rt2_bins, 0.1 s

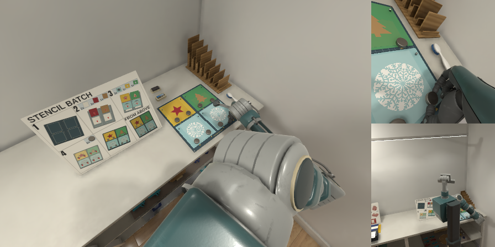R 222 -578 6, 0 -1 -100, 32 -95 1, 15, tips 16 22 107, 18 60 108, 6 44 68, -10 42 60, -22 41 54. Base. Head -49 57. Camera 95 -58 673, 36 -41 -84, -76 -66 0

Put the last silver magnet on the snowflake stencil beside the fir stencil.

0 128 128 128 128 128 128 212 127 127 128 128 130 128 128 128 128 128 128 128 128 128 128 128 128 128 128 128
